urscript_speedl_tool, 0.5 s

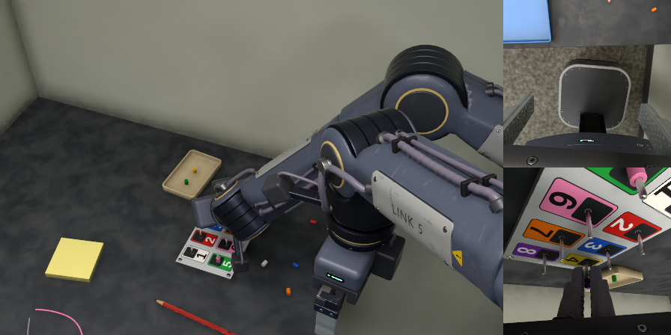R -67 896 791, -21 71 68, -96 0 -29, 6. L 100 642 428, 0 100 0, 47 0 88, 110. Camera 928, -1 71 70, 100 1 0

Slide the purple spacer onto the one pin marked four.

speedl(in_tool([0.006, 0.000, 0.004, 0.00, 0.00, 0.00]), a=5) # right
rq_move(243) # right
speedl(in_tool([0.000, 0.000, 0.000, 0.00, 0.00, 0.00]), a=5) # left
rq_move(0) # left
